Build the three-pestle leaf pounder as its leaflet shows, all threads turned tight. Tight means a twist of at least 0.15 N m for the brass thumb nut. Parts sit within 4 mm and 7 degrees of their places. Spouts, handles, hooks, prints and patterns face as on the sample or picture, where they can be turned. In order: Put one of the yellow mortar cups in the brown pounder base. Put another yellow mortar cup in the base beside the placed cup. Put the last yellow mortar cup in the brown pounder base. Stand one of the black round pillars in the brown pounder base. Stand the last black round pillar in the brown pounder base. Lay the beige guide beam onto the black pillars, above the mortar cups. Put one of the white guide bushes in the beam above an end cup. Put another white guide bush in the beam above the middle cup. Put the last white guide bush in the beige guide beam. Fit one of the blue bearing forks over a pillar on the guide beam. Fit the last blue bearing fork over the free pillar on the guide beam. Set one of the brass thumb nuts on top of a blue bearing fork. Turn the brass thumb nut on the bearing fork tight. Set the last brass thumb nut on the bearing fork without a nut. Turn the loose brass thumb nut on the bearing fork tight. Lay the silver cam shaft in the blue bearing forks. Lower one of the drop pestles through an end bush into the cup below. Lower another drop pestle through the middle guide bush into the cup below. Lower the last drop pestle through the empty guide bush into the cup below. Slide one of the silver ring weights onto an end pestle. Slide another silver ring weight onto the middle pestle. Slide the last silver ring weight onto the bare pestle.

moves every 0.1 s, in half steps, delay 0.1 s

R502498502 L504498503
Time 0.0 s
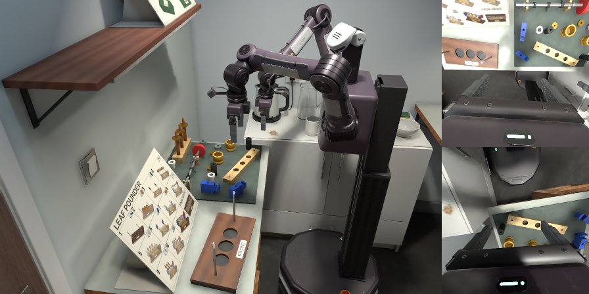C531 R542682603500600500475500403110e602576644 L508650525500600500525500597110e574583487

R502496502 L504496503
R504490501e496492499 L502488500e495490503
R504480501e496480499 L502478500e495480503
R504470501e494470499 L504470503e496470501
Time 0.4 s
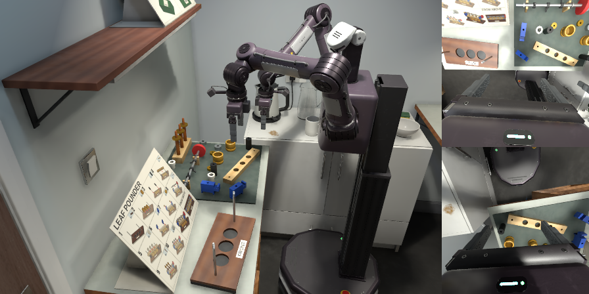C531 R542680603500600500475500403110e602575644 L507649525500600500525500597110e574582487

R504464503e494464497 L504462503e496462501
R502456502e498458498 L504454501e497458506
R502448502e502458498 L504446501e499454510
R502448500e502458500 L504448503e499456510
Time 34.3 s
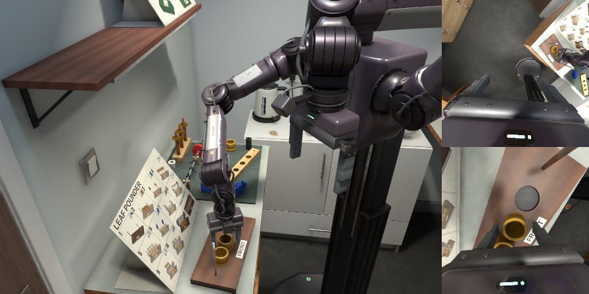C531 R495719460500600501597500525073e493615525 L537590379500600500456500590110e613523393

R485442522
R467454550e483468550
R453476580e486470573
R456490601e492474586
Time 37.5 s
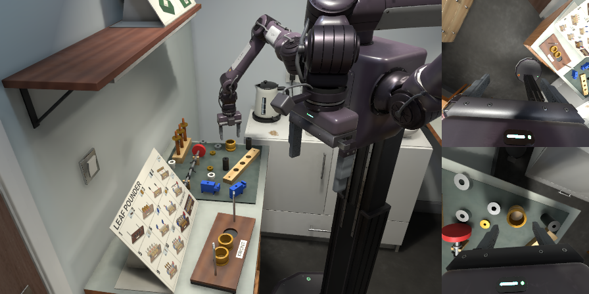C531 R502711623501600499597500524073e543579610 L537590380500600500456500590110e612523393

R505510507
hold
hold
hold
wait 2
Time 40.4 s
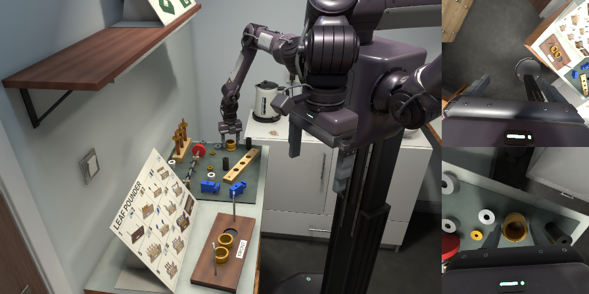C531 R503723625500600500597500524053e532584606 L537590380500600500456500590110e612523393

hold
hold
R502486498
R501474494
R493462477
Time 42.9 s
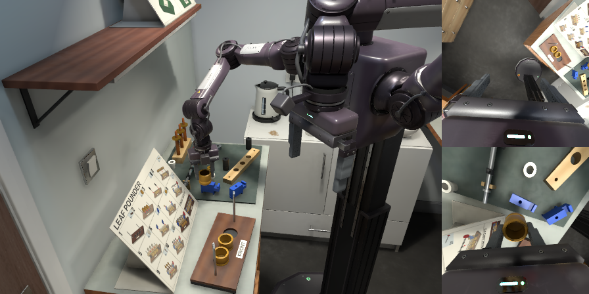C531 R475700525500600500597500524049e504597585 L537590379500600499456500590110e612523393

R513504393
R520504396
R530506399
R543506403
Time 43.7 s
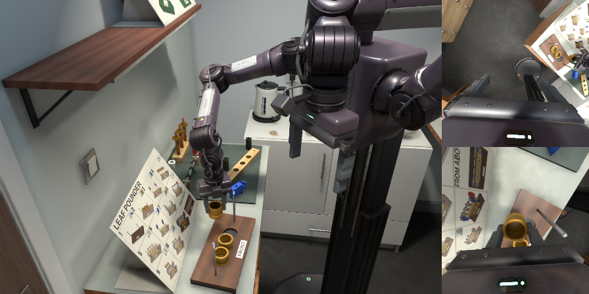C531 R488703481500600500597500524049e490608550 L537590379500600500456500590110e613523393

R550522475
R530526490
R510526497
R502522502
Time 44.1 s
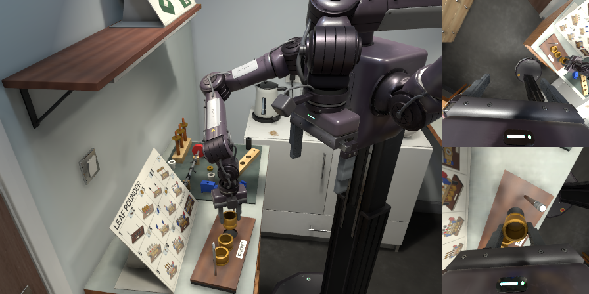C531 R499708474500600500597500524049e491613543 L537590379500600500456500590110e613523393

R502514502
hold
R502500502
hold
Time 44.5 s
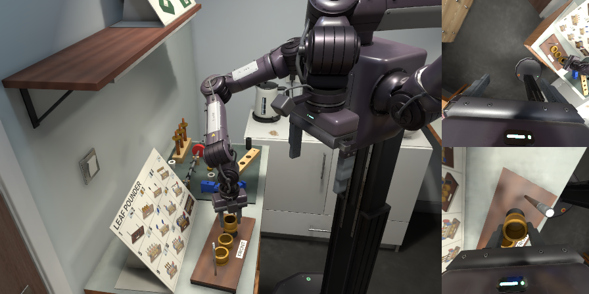C531 R499712474500600500597500524049e491614542 L537590379500600500456500590110e613523393

hold
hold
hold
R499498504
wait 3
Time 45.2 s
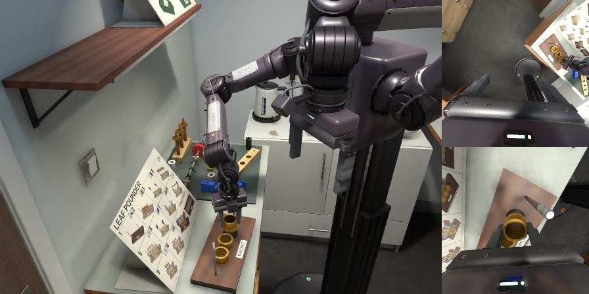C531 R498712475500600500597500524049e491614543 L537590379500600500456500590110e613523393

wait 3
R501510504
R501522504
R501526504
R502524502
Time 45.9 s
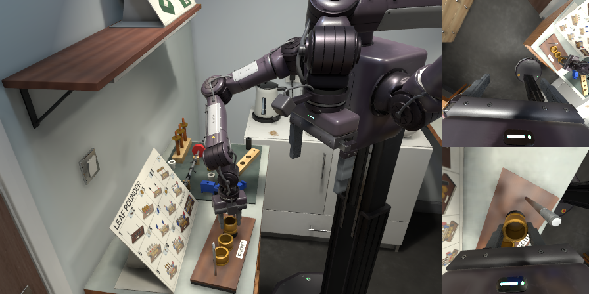C531 R499715475500600500597500524049e492615543 L537590379500600500456500590110e613523393

R502520502
R502514500
R500512502
R502512502
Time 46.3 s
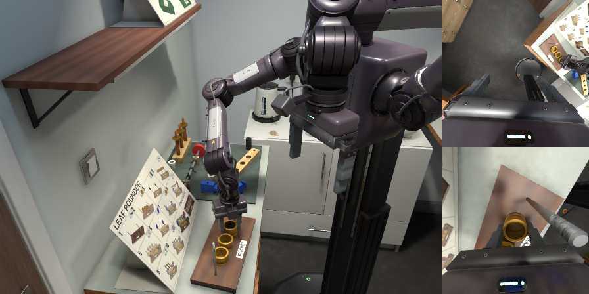C531 R498719475500600500597500524049e493617542 L537590379500600500456500590110e613523393

R502508502
hold
hold
R500500502500500502514
hold
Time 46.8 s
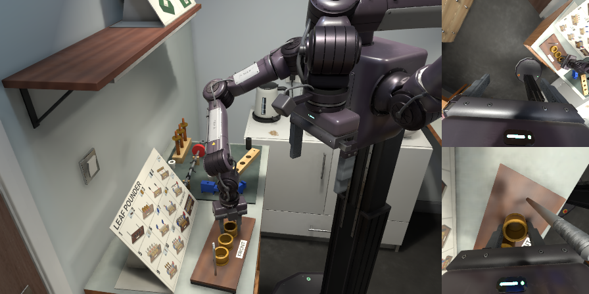C531 R499721475500600500597500524049e493618542 L537590379500600500456500590110e613523393

hold
hold
hold
hold
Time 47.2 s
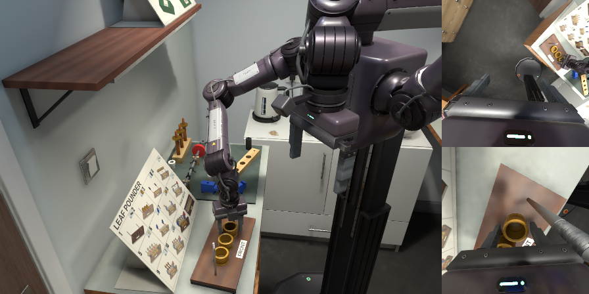C531 R498721475499600500597501524063e493618542 L537590379500600500456500590110e612523393

hold
hold
R502488502500500500488
R502474502
R498450502
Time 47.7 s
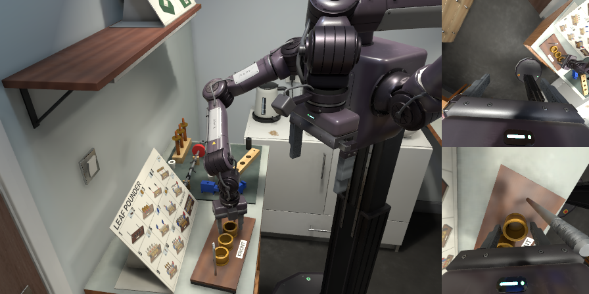C531 R498719475499600500597501524063e493618542 L537590379500600500456500590110e613523393

R489434507
R463434523504500501500e484456516
R438444542508500501500e485454520
R433464565512500502500e486450526
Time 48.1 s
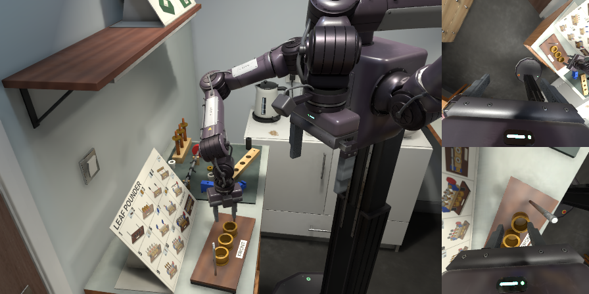C531 R492706478499600502597501525051e490611545 L537590379500600500456500590110e613523393

R439484589514500504500e493460533
R452490600514500504500e500468544
R467492607514500504500e502464545
R479494612516500504500e506468545
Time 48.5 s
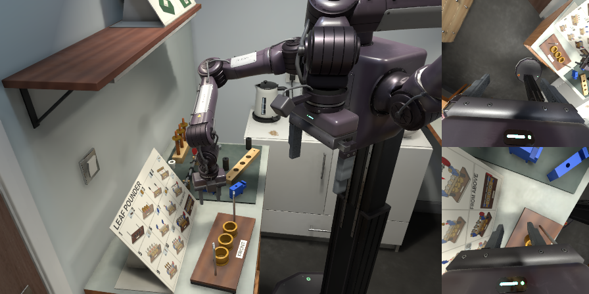C531 R480702497497599512597500524051e489602554 L537590379500600500456500590110e613523393

R489496613516500504500
R495498612516500504500
R499500613516500504500
R503502613516500504500
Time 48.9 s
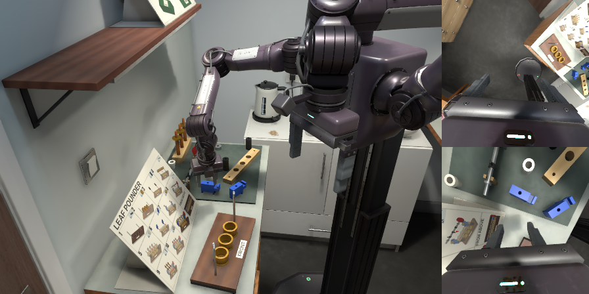C531 R477702522494597523597501525051e492597567 L537590379500600500456500590110e613523393

R507504612516500502500
R511504613516500502500
R513504611514500504500e532486547
R516506605514500504500
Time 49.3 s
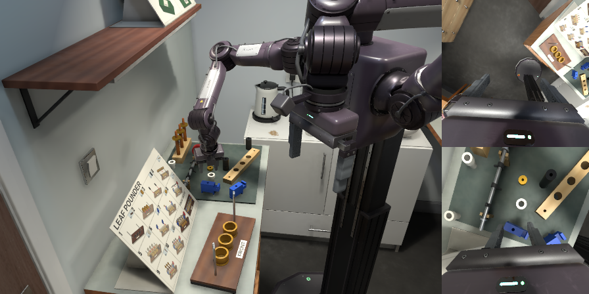C531 R478703547492594534597500524051e499595580 L537590379500600500456500590110e612523393

R513506595514500504500
R513508581512500504500
R511508564508500503500
R510510546
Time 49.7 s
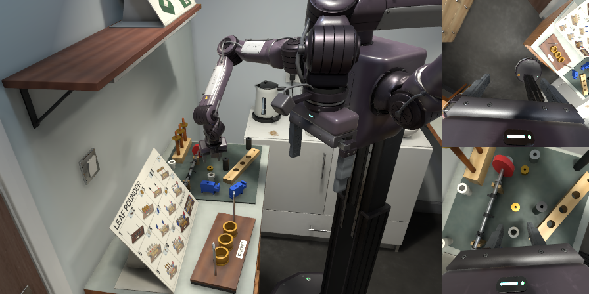C531 R481705567489590542597500524051e507593589 L537590380500600500456500590110e612523393

R506514527502500500500
R504514513
R503510506
hold
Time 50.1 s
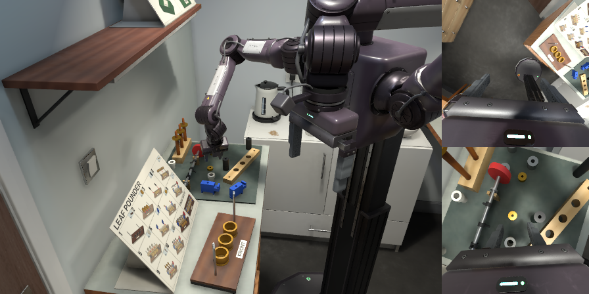C531 R482708573489589543597500525051e509593592 L537590380500600500456500590110e612523393

hold
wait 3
R505498497
hold
hold
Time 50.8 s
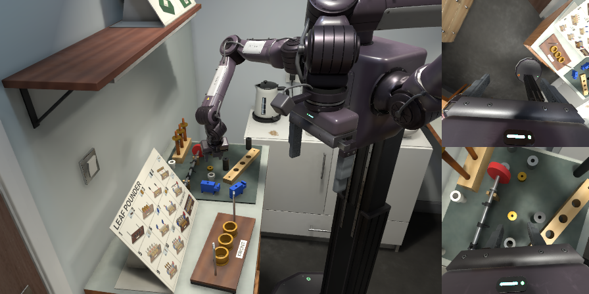C531 R482708573489589543597500524051e509593592 L537590380500600500456500590110e612523393

hold
R510496503500498500500
R519490511500492500500
R533486523500482500500
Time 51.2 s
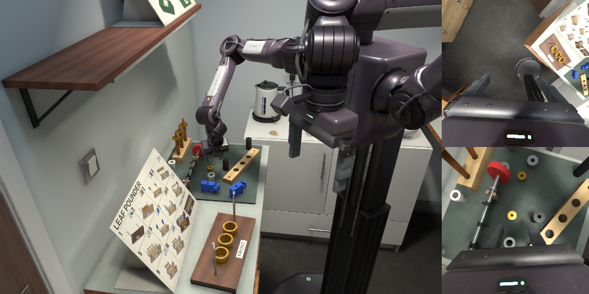C531 R483708573489589543597500525051e510593592 L537590379500600500456500590110e612523393

R544484530500476502500
R546490533500474502500
R542496530500476500500
R530506520502482500500
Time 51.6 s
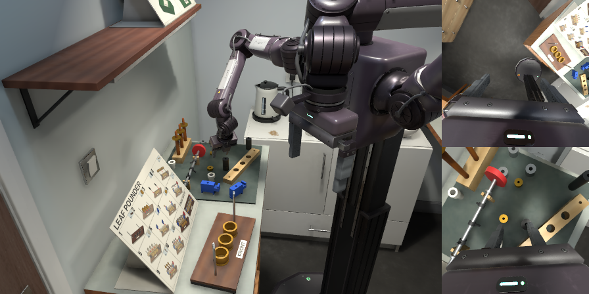C531 R491706579482589541591500540051e521589601 L537590380500600500456500590110e612523393

R519512511502490500500
R509512505500496500500
R506508503
R504504501
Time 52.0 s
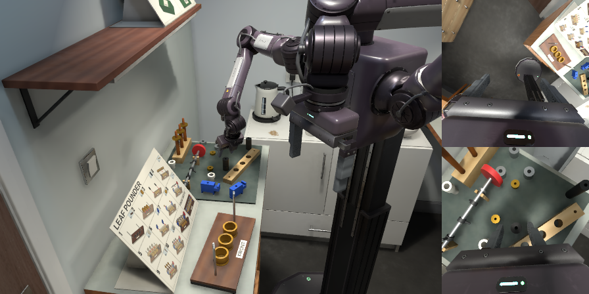C531 R495708582478589540587500549051e526588604 L537590380500600500456500590110e612523393

hold
hold
hold
hold
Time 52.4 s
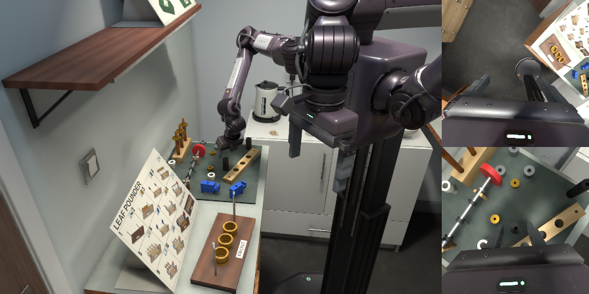C531 R495708582478589540587500548051e526588604 L537590380500600500456500590110e612523393

hold
hold
hold
R502506500
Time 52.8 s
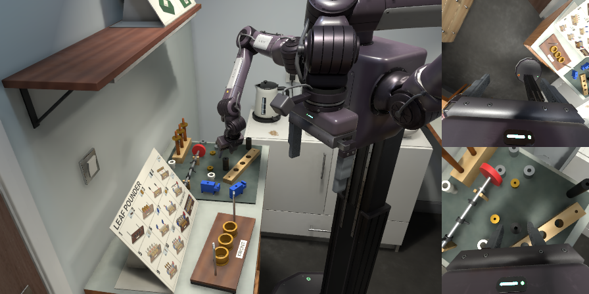C531 R495708582478589540587500548051e526588604 L537590379500600500456500590110e612523393

R502518500
R502530500500498502500
R502538500
R502534500500500500500
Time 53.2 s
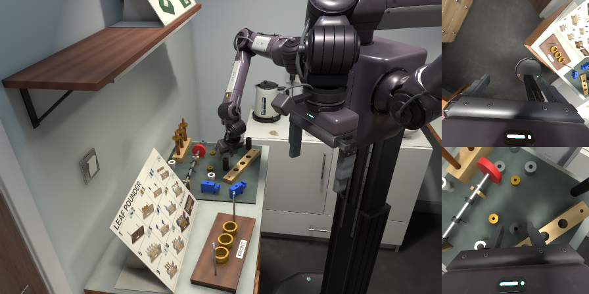C531 R495714582477589539587501549051e523589602 L537590380500600500456500590110e612523393

R502524498
R504516499
R504510501
R502504500
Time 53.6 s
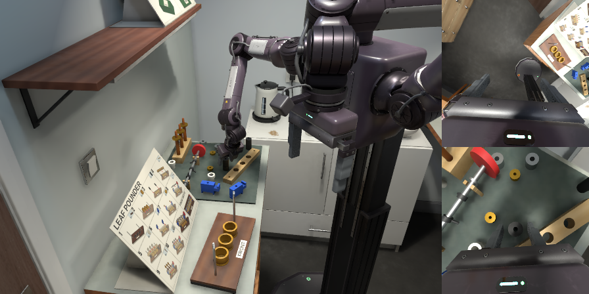C531 R495719582478589540587500549051e519592599 L537590380500600500456500590110e612523393

hold
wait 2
R502498498500500500474
hold
hold
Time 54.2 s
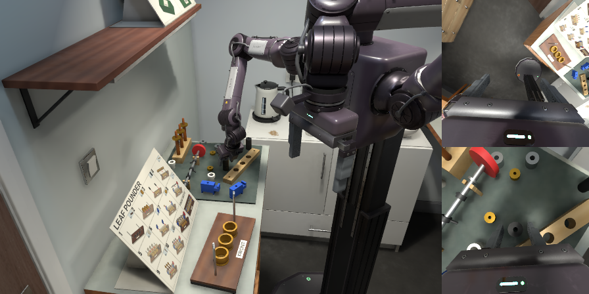C531 R495720582478589540587500549051e518593599 L537590380500600500456500590110e612523393

hold
hold
hold
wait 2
R502486500
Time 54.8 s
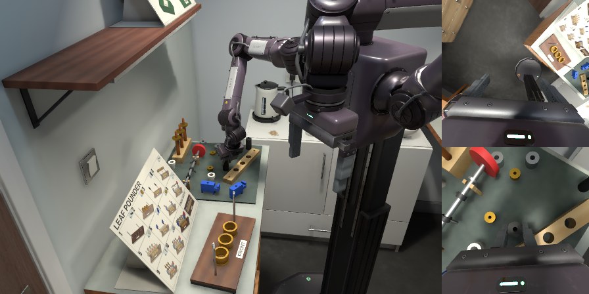C531 R495720582478589539587500549028e518593599 L537590380500600500456500590110e612523393

R503472496
R503456480500498500500
R502444458500494500500
R500444429500486500500
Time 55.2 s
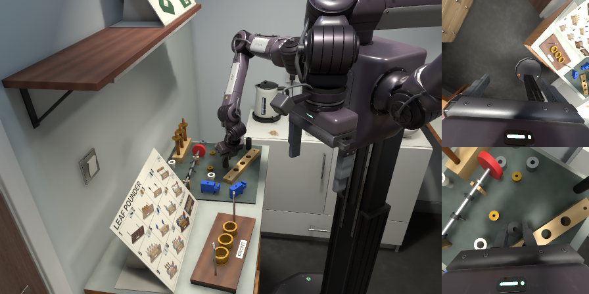C531 R495713579477589539587500550028e521590601 L537590380500600499456500590110e612523393

R499452407502480500500
R498460395502474500500
R496464393500472500500
R496466393500472500500
